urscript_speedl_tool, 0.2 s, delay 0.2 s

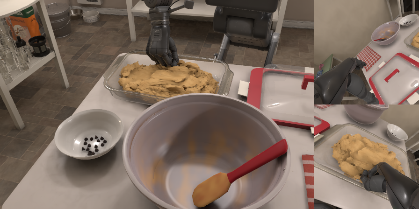R 16 542 857, 29 95 14, -36 24 -90, 0, tips 38 68 99, 21 42 63, 6 40 63, -10 38 59, -22 37 55. L 495 240 674, 0 100 0, 44 0 90, 96, tips 15 12 123, 21 -106 124, 4 -106 125, -13 -107 122, -28 -104 102. Base. Camera 558, -4 64 77, 100 6 0

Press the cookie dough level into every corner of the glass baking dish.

speedl(in_tool([-0.009, 0.000, -0.009, 0.00, 0.00, 0.00]), a=5) # right
rq_move(255) # right
set_thumb([0.000, -0.005, 0.003]) # right
set_index([0.000, 0.000, 0.000]) # right
set_middle([0.000, 0.000, 0.000]) # right
set_ring([0.000, 0.000, 0.000]) # right
set_little([0.000, 0.000, 0.000]) # right
speedl(in_tool([0.000, 0.000, 0.000, 0.00, 0.00, 0.00]), a=5) # left
rq_move(0) # left
set_thumb([0.000, 0.000, 0.000]) # left
set_index([0.000, 0.000, 0.000]) # left
set_middle([0.000, 0.000, 0.000]) # left
set_ring([0.000, 0.000, 0.000]) # left
set_little([0.000, 0.000, 0.000]) # left
set_base([0.000, 0.000, 0.00])
